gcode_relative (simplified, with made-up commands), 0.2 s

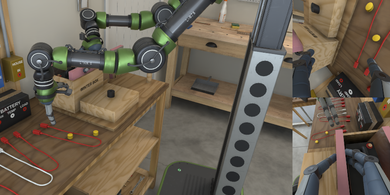R 608 214 187, 11 63 -77, 98 -18 -1, 15, tips 0 -16 145, 12 16 146, -12 16 146. L 606 413 118, 10 -64 -76, -12 76 -64, 126, tips 0 75 145, 12 -74 147, -12 -74 147. Base. Camera 70 1191 642, 22 -86 -47, -96 -28 7

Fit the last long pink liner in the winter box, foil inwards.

T1 G91 G1 X0.4 Y0.0 Z-4.5 A0.0 B0.0 C0.0 S0.1
